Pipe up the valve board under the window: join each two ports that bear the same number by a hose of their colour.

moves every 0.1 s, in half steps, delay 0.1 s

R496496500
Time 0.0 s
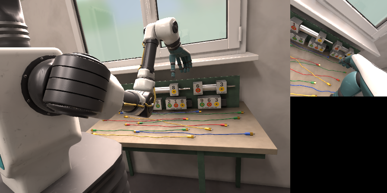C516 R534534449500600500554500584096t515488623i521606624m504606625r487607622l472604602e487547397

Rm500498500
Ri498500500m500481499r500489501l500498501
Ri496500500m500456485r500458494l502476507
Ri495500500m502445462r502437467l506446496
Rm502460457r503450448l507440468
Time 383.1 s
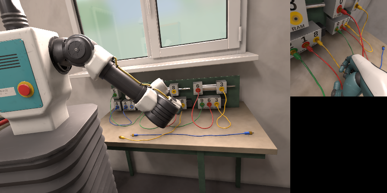C516 R524603484481595524598518508014t517526607i517568608m506543574r490540566l479539560e505554390

R393518425496456498500
R393514427498456500500
R391508431502452502500
R389504435508450502500
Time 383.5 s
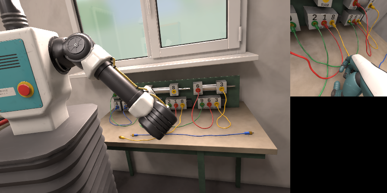C516 R503607469476596516592517536014t517526607i517568608m506543574r490540566l479539560e501555373

R387500437514446503500
R385500437518442503500
R387500439522440499500
R400500446522446497500
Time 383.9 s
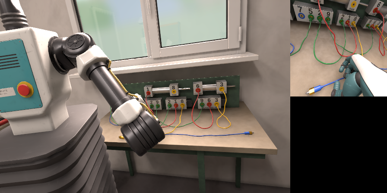C516 R481607456470594515572512569014t517526607i517568608m506543574r490540566l479539560e490554354

R424498457520458495500
R453496474514472495500
R478498491
R494500502502496500500
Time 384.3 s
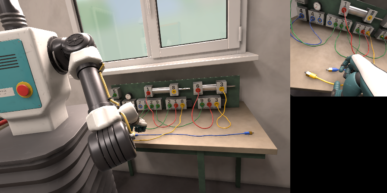C516 R469607449469593518553501585014t517526607i517568608m506543574r490540566l479539560e472551340

R498500504
hold
R496498500500500500500 B500501500
B502510496
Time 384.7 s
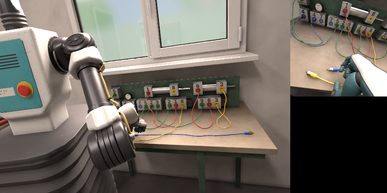C516 R468607449469593518551500586014t517526607i517568608m506543574r490540566l479539560e472551339

R498498502 B504524491
B506538486
B507543485
B506537486
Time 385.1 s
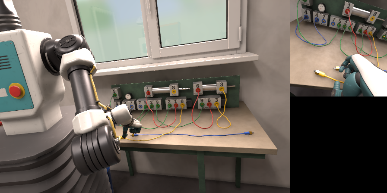C516 R459607448469593519554500584014t517526607i517568608m506543574r490540566l479539560e461552339

R500500502 B504523491
hold
hold
hold
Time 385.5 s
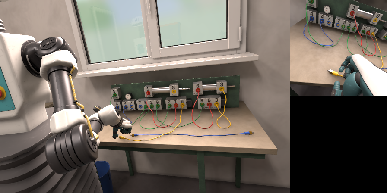C516 R451607449470593520556500583014t517526607i517568608m506543574r490540566l479539560e450551339

hold
hold
hold
hold
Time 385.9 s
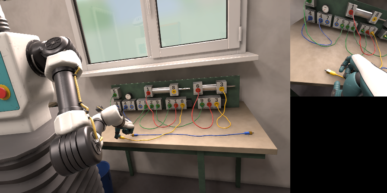C516 R452607449470593520556500583014t517526607i517568608m506543574r490540566l479539560e450551339

hold
hold
hold
hold
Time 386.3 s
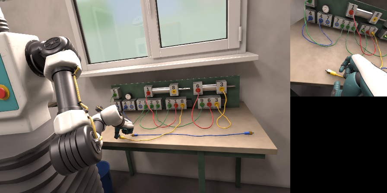C516 R452607449470593520556500583014t517526607i517568608m506543574r490540566l479539560e450551339

R495506512t500499500
R493516524
R493526534500498500500
R492532536
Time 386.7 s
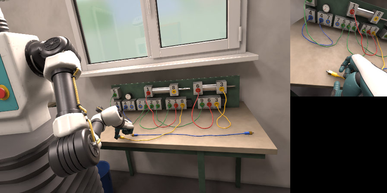C516 R451609451470593520556500583015t517526606i517568608m506543574r490540566l479539560e448554341

R495532528
R495530516
R496522506
R498516504
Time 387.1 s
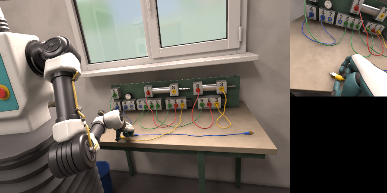C516 R451616456470593520555500584015t517526606i517568608m506543574r490540566l479539560e443560346

hold
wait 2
R498498500
hold
Rt501505500i501495500
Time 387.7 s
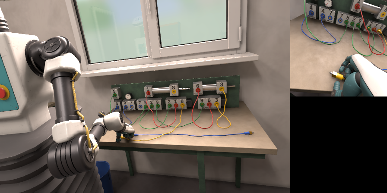C516 R451617456470593520555500584015t517526606i517568608m506543574r490540566l479539560e442561347

hold
Rt500504500i500495500
Rt500502500i500495500
Ri501495500
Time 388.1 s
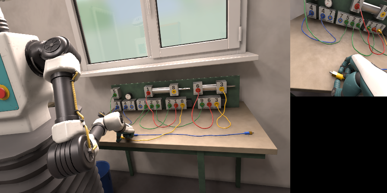C516 R451617456470593520555500584009t518530607i518564608m506543574r490540566l479539560e441560347

Rt500502500i501495500
Rt500503500i501495500
Rt500504500i500495500
Rt500503498i500496497
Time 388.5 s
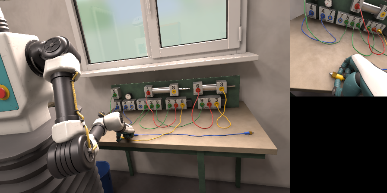C516 R451617456470593520555500584004t517532607i519558609m506543574r490540566l479539560e441560347

Rt501512493i502488492m500500497r500500498l500501498
Rt503520488i505482486r500500497l501500497
Rt503521487i504481486m500500497r500500497l501500497
Rt503522487i505480486m500500497r500500497l501501497
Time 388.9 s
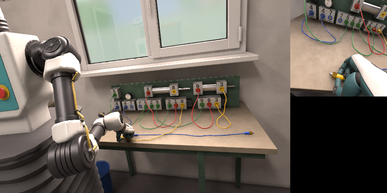C516 R451617456470593520555500584001t517534606i519556607m506543572r490540565l479539558e441560347

Rt503521488m500500497r500500497l501500498
Rm500500497r500500497l500500498
Rm500500497r500500497l500500498
hold
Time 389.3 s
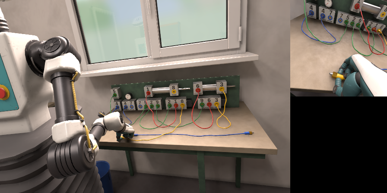C516 R451617456470593520555500584000t517535605i519556607m507544568r490540561l479539555e441560347

Rm500500497r500501497l500501498
hold
R498498504
R498498506m500501498r499501499l500501499
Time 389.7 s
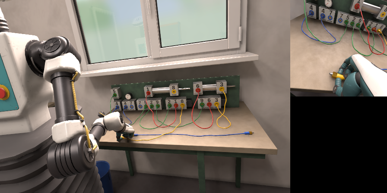C516 R451617456470593520555500584000t517535605i519556607m507544565r491540557l479540552e441561347

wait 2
Rr500502499
hold
R500496502500500498500t504524485i506477483
R502488504498502498500t504526482i506475480
R506478508498504496500
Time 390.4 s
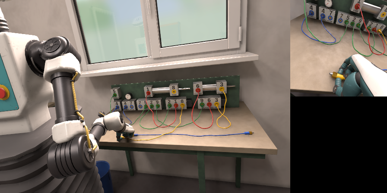C516 R451617456470593520555500584000t517535606i519556607m507545563r490543556l478541551e441561347

R511462513498508494500
R519448515496512490500
R535428520495518484500
R549416520495524478500
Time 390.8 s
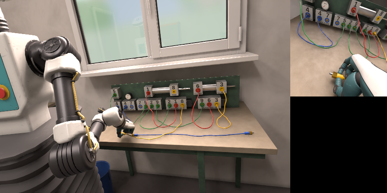C516 R453611458474595520559499581000t517535605i519556607m507545563r490543556l478541551e442562349

R565412521497530472500
R575416519497536470500
R585424520499542466500
R591430522500546464500
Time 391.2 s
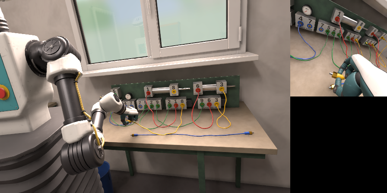C516 R466595461494598520572490568000t517535605i519556607m507545563r490543556l478541551e446565355

R595438524502548462500
R597444528504548462500
R601454532508550462500
R602460541508550464500
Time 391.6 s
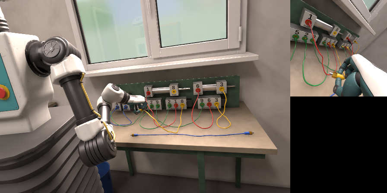C516 R485583465523595519585470544000t517535605i519556607m507545563r490543556l478541551e452570369

R602472549509550466500
R600482558509546470500
R597492566509542476500
R593496574511536480500
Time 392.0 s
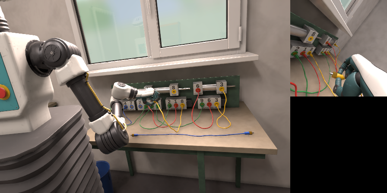C516 R507577474549586513586450512000t517535605i519556607m507545563r490543556l478541551e459572388

R585502582515530489500
R576508589516524495500
R566514599518518501500
R554518600520514507500
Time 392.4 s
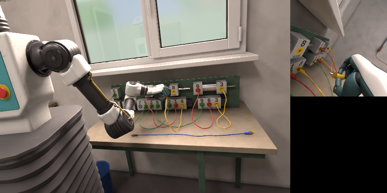C516 R523577487558581508582443491000t517535605i519556607m507545563r490543556l478541551e462570411

R536516588518508509500
R523512565516504509500
R511506534
R501500512
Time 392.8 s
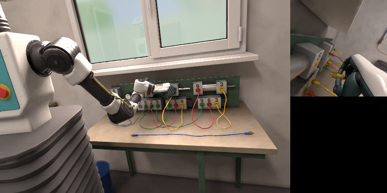C516 R533581507555582513582448477000t517535605i519556607m507545563r490543556l478541551e461564430

hold
hold
Rt505526482i506474479
hold
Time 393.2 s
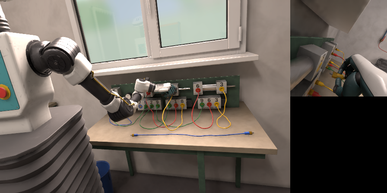C516 R534582508555583514583449476000t517535605i519556607m507545563r490543556l478541551e461563431

hold
R498496496
hold
hold
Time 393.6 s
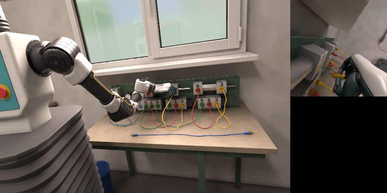C516 R534582508554583515583449476000t518535605i519556607m507545563r490543556l478541551e461564431

hold
R502494506502502500500
R503494514504504498500
R503494520506506498500
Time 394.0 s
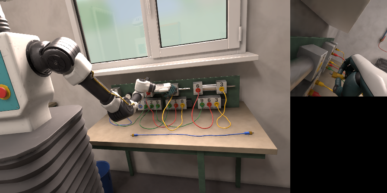C516 R534581509555582515583450475000t518535605i519556607m507545563r490543556l478541551e461563431

R503496520506506498500
R505494520506506498500
R505494518506504498500
R503494516
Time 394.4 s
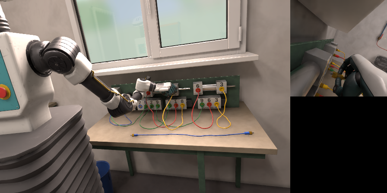C516 R535581513556581515581450471000t518535605i519556607m507545563r490543556l478541551e460561437

R503496512502502500500
R503496512
R501496512
hold
